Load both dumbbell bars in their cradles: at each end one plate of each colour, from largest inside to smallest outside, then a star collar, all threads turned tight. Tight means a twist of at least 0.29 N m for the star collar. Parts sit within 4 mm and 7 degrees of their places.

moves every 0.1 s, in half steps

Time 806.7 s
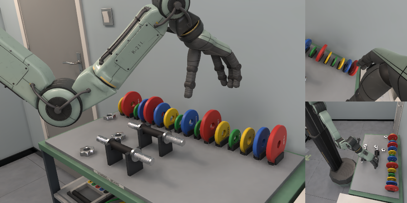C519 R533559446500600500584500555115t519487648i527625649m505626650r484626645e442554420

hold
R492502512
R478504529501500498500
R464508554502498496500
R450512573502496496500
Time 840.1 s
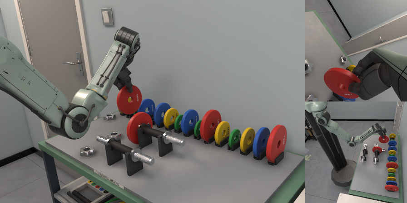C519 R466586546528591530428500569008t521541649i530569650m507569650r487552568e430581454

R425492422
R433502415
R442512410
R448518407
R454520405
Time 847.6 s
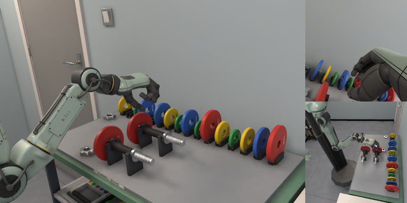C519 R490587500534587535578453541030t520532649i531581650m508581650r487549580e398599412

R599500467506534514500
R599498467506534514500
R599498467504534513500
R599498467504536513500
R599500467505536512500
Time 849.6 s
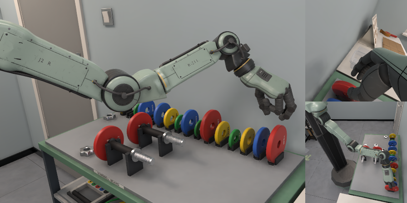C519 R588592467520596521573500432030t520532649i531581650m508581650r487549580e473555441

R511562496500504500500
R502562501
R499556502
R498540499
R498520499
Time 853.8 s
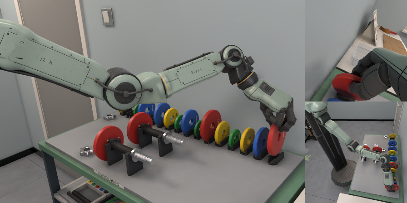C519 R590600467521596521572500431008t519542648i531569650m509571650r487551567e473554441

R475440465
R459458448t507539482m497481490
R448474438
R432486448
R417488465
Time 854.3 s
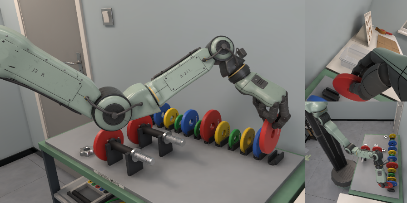C519 R579592454521595521572500431009t518542648i530570650m506570650r487551567e465567434

R404492490
R401496515
R402500531
R404502539
R405502542
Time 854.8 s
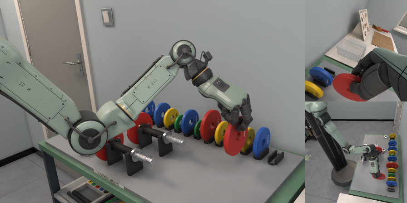C519 R553593458521595521572499431008t518542648i530570650m505570649r487551567e447582433

R405500542
R403500541
R403502541
R411504538
R423508533
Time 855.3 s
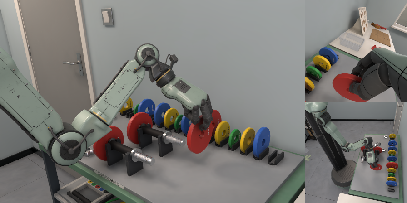C519 R527595469521595521572499431008t518542648i530570650m505570649r487551567e431589434

R443518525
R466532514
R486536506
R494530504
R495518502
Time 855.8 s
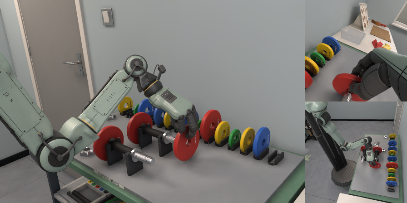C519 R519604473521596521572500431008t518542648i530570650m505570649r487551567e423592432

hold
hold
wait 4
R496490498
hold
hold
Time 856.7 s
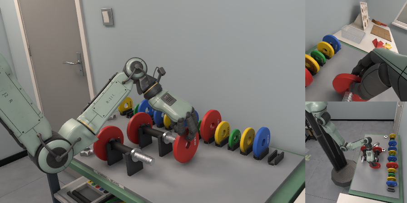C519 R519606473521596521572500431008t518542648i530570650m505570649r487551567e423593431

hold
R497490501499502497500
R495488502497502496500
R489488508497502496500
R481490515
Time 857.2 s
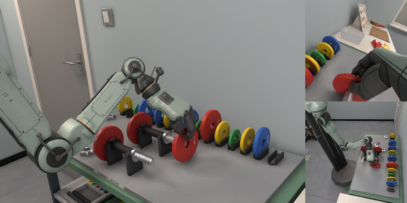C519 R517605475523595519571497430008t518542648i530570650m505570649r487551567e422593432

R472492524
R467492530
R460490536
R456490538
R460490536
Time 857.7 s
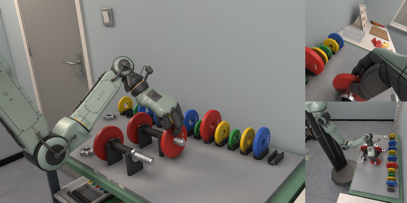C519 R509605483523595519571497430009t518542648i530570650m505570649r487551567e419593435

R469490527
R482490513
hold
Rt507539481i496477490
hold
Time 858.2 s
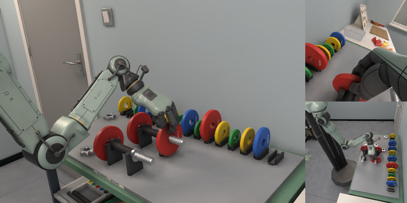C519 R505605487523595519571497430008t518542648i529570650m505570650r487551567e418593436

R497496501t505530488i498482493m501486493
Rt502510497i500494498m501495498
Rt501500500i501500500m500501500
Rt500499500i500501500
hold
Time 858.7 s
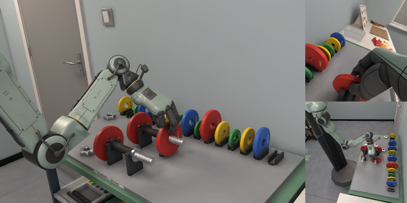C519 R505605487523595519571497430013t518541649i530572651m505572650r487551567e418592436

Rt500499499i500500499m500500499
Rt500497499i500502499m500502499
Rt501493500i500506499m500506499r500499504
Rt501491501i500510499m501511500r500499506
Ri500507500m502508501r500499506
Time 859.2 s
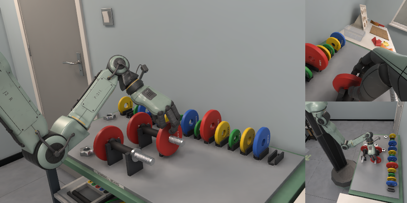C519 R504605487523595519571497430029t519533649i530580650m506581649r487550572e418593436

Rt500497500i500503500m502503500r500499507
Rm502498500r500499506
R501496498r500499505
R500478500
R502456501
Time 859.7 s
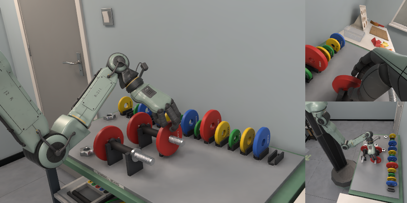C519 R505601487523595519571497430030t519532648i530581650m508581650r487549579e418592437

R519442512
R540440522499500502500
R566458538501498503500
R584480547
R591494550502500501500
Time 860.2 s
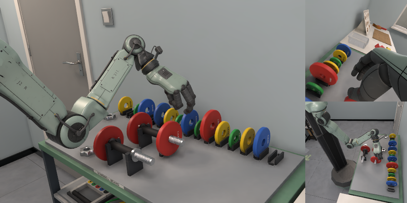C519 R520591496521596520572498430030t519532648i530581650m508581650r487549579e431584448

R590498552
R590500552
R587504550503498499500
R570518540
R549536527503500499500
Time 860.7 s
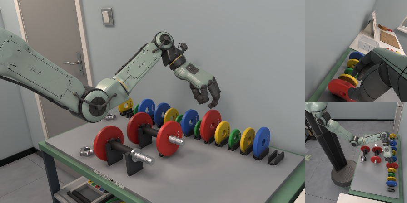C519 R542593509520596520572500431030t519532648i530581650m508581650r487549579e447570459

R524552514
R506560505
R500556500
R500544500
R500524500
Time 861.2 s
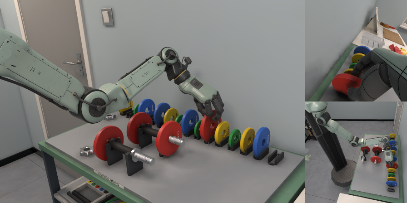C519 R545607510520596521572500430030t519532648i530581650m508581650r487549579e447570458

hold
R498500499
hold
R500500500
hold
Rt500503500i500497500m500497500
Rt500504500i500496500m500495500
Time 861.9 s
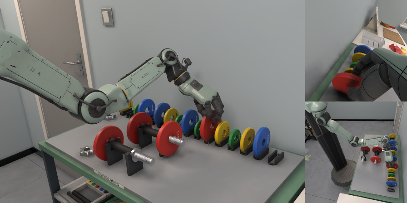C519 R544607510521596521572500430029t519532648i530581650m508580650r487549579e446570458

Ri500496500
Rt500504500i500495500m500495500
Rt500503500i500496500m500495500
Rt500503500i500495500m500495500
Rt500504500i500495500m500495500
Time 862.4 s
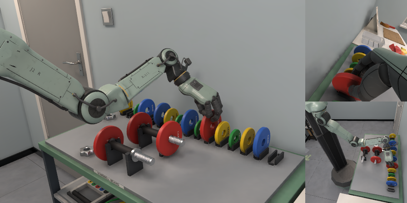C519 R545607510521596521572500430016t519538648i530574650m508573650r487549579e446570458

Ri500495500m500501500
Rt500504500i500495500m500502500
Rt501506498i500497499m500495498
Rt502521493i498489496m499487495r500500497
Rt504534485i497482492m498481491
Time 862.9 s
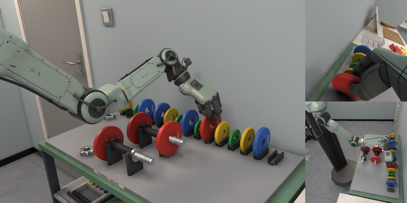C519 R544607510521595521572500430010t519541648i531570650m508570650r487549579e446570458

Rt505538482i497481491m498481490r500500496
Rt505538482i497480491m499481490r500500497
Rm500481491r500500497
Rr500500497
Rr500501497
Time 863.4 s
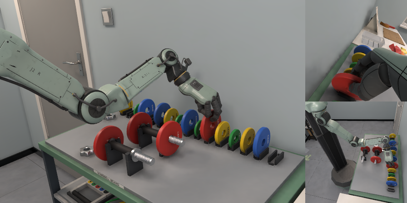C519 R545607510521596521572500430008t520542648i533569649m509570650r487549573e447570458

hold
Rr500501497
hold
Rr500501497
hold
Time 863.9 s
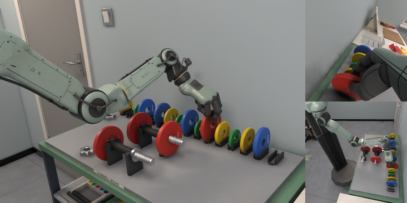C519 R545607510521596521572500430008t520542648i533569649m509570650r487550569e447570458

hold
R498496499
R498494499
R500488500
R500480500
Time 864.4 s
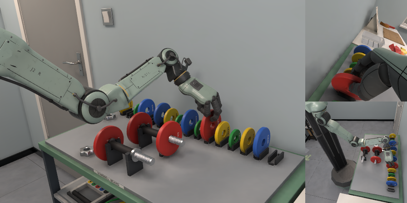C519 R544607510520596521572500430008t520542648i533569649m509570650r487551568e447570458

R500474500
R500470500
R498474499
hold
R496480498
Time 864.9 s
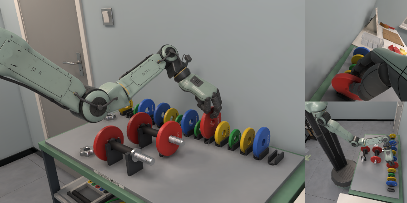C519 R545604510521596521572500430009t519542648i533569649m509570650r487551568e447569459

hold
hold
hold
R499472497t506538482i494480491r500501499
R496452496
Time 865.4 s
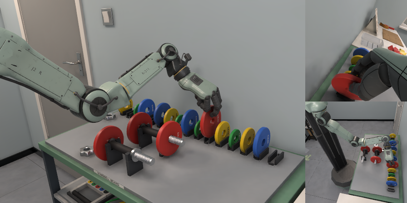C519 R545603510520596521572500430009t519542648i533569649m509570650r487551568e447569459

R487436482
R472432466
R459440444
R447450427
R440458418
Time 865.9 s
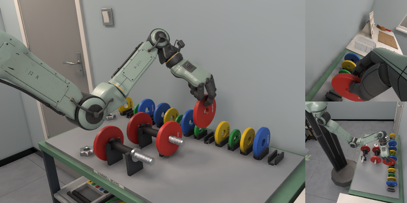C519 R537587499521595521572500431009t519542648i530570649m508569650r487552567e444575454

R439458418
R439466418
R438476415
R437490412
R437504412
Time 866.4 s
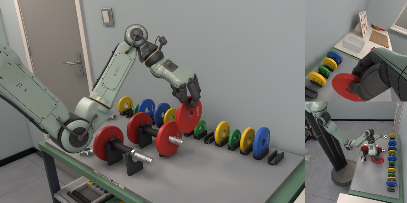C519 R520581476521595522572500431009t519542648i530570649m508569650r487552567e434586441

R438520415499500502500
R439532420
R441542421
R443544422
R446540426
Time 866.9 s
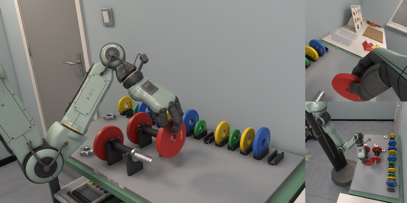C519 R506590456521595522572500431009t519542648i530570649m508569650r487552567e415596423

R448536434
R455536457
R462536483
R472530502
R481520511
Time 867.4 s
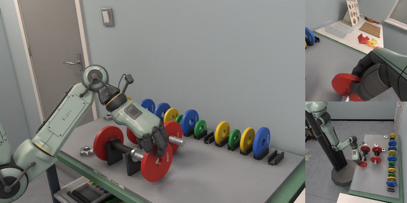C519 R493603445521595521572500431009t519542648i530570649m508569650r487552567e398599411

R489508508
Ri497480492m498480489
hold
hold
R497490501497496496500
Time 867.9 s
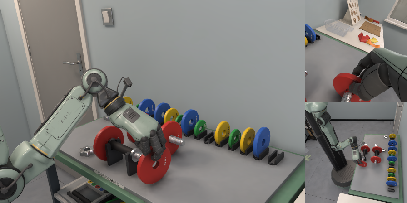C519 R492605446520596521572500431008t519542648i528570650m503568649r487552567e397599410

R496490503496494496500
R489490508497496496500
R482492513t505538482i499479491
R473492522
R468492529
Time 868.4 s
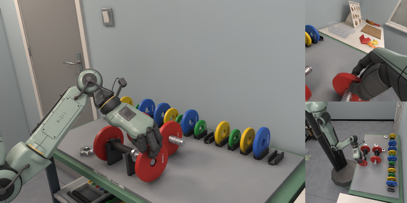C519 R490605449523595520574496433008t520541648i530570650m503567649r487552567e395599409

R460492536t503538482
R456492538
R461492537
R470492528
R482494513
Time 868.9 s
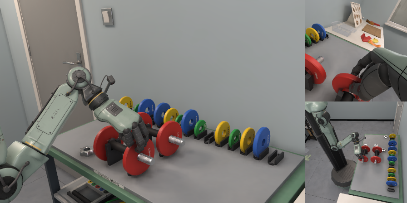C519 R480605459523595519574496433008t519541648i531570650m503567649r487552567e395599409

R494494504
Rt504538482i496479491m504480489
hold
R497500501500500500500t502529488i496484493m504483491
Rt500511497i498495498m502495498
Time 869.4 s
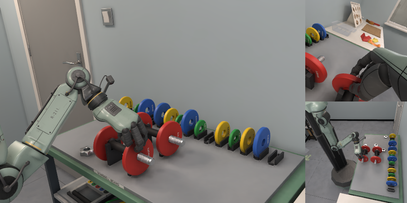C519 R479605459523595519574496432008t519541648i532569650m504568649r487552567e395599409

Rt499500500i499500500m499500500
Rt500499500i500501500m498500500
Rm499500500
Rt500500499i500501499m499500499
Rt500498499i500502499m499502499
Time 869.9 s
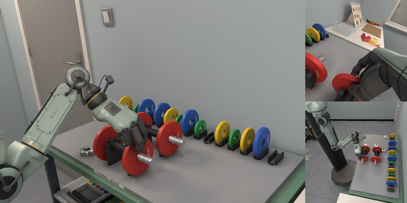C519 R479605460523595520574496433013t518539649i531572650m503570650r487552567e395599409

Rt501493500i500507500m500507499r500498504
Rt501492500i500510500m501512499r500497507
Rt501494501i500507501m503509501r500497509
Rm503504501r500499507
R500500500m504500500r500500505
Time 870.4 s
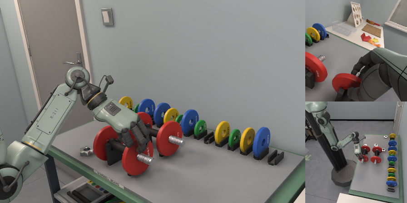C519 R478605460523595520574496433032t519531649i531581650m505582650r487548576e395599409

R500496500t500501500m503499500r500500503
R500476500r500500502
R503452504500498500500
R515430519500492496500
R530418538498484490500
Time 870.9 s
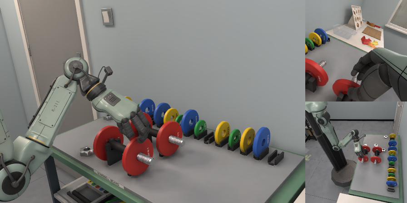C519 R480595461524595520576495435031t519532649i531581650m508581650r487549579e399599415

R538416548497478487500
R543418553497474487500
R544418556498474486500
R538422562500472487500
R528434574499468488500
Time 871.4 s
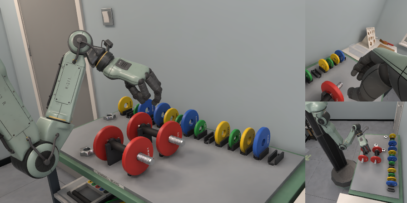C519 R490574475529593524587485452030t519532649i531581650m508581650r487549579e413594432

R517448587498464490500
R501466597498462495500
R487482601499462497500
R479494604499462497500
R476500605500462500500
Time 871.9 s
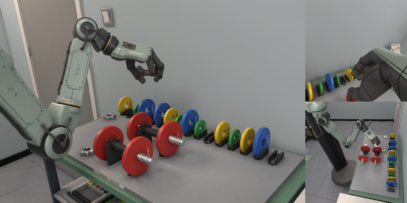C519 R491564504524592532597479488030t519532649i531581650m508581650r487549579e419590444

R476502606499462502500
R476502606499462502500
R476502606499462502500
R476506605499462502500
R480520602496462503500
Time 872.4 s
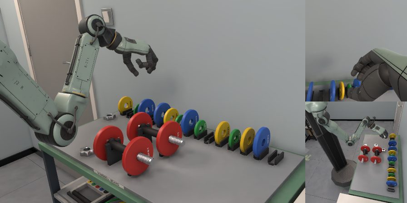C519 R483564533511593535595480524030t519532649i531581650m508581650r487549579e422584454

R483536597494464504500
R488556590493464505500
R493574581492466507500
R499586569489470508500
R502594559489472508500
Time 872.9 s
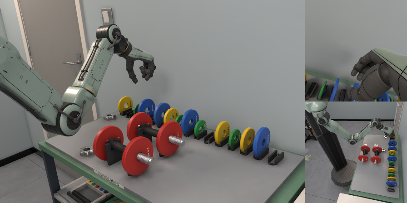C519 R480580557496596527583489555030t519532649i531581650m508581650r487549579e425580461

R503594555489474508500
R503590551489476508500
R503570539490482506500
R501550525494488504500
R499526511499494502500
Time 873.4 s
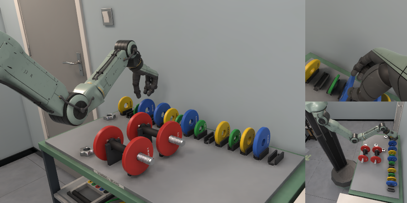C519 R480600569485598514570500572030t519532649i531581650m508581650r487549579e429574466

hold
hold
hold
hold
hold
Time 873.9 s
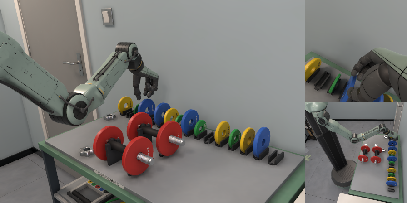C519 R480601569485598515569500572030t519532649i531581650m508581650r487549579e429575466

R500502500
R500504500
hold
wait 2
Rt500499500i499502500m500499500
Rt500489502i498513502m499490493
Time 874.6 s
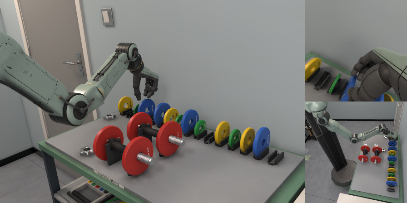C519 R480602569485598515569500572030t519532649i531581650m508581650r487549579e429575466

Rt500474502i495528502m499478474
Rt500466500i491535499m500476456
Rt501468497i492529496m500486454
Rt500479497i495517496m500493470
Rt500489498i497507498m501499486
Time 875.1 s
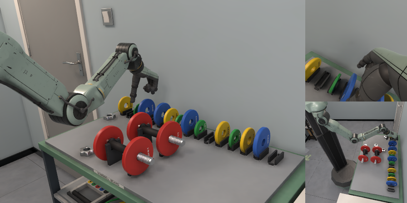C519 R480602569485598515570500572079t520491648i521623649m507554596r487549579e429575466

Rm501499493
hold
R503510504t500501500i499498500m500499498
R509530509
R512548511i500499500
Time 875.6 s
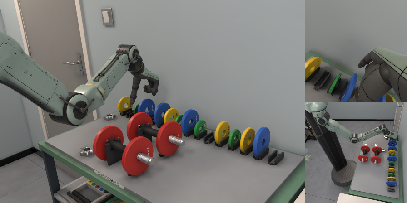C519 R481604570485598515569500572081t519488648i519624649m508553589r487549579e430574466

R509560509
R504560504
R500552500
R501534498
R500514500
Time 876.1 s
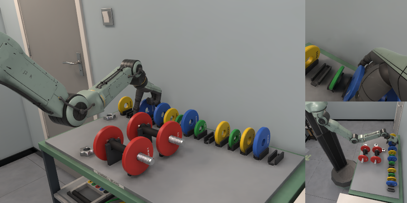C519 R482619571485598515569500572080t519489648i520624648m508552589r487549579e429575465

hold
R498500499
hold
hold
Rt500507501i500491501
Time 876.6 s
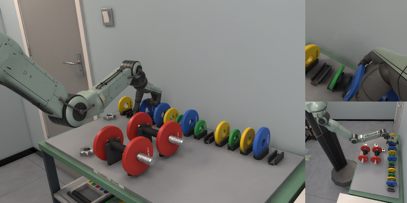C519 R482619571485598515570500572080t519489648i520623649m508552589r487549579e429575465

Rt500511501i500488501
Rt500513501i500487501
Rt500512500i500499501
Rt500507501i500489502
Rt501523502i502472501m500500497r500500497
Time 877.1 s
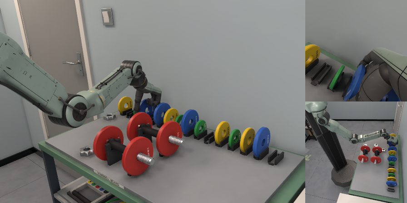C519 R482619571485598515570500572066t519498648i519615650m508552589r487549579e429575465

Rt501538499i503454497m500500496
Rt502546497i504453495r500500496
Rt502547497m500500496r500500497
Rm500500496r500500497
Rt502546497r500500497
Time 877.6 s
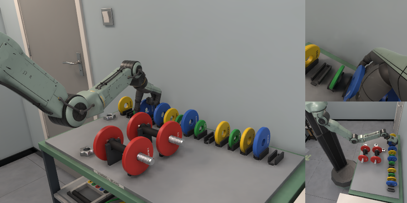C519 R482619571485598515570500572065t519498649i520612650m508552583r487549574e429575465

Rm500500496r500501497
hold
Rm501500496r500501497
hold
Rm500501497r500501497
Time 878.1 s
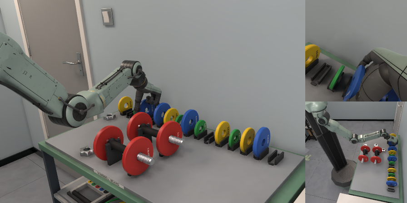C519 R482619571485598515570500572065t519498649i520612650m509552578r487550569e429575465

hold
R500498500
R500494500
R500488500
R502482501t503546497m500501499r500501499
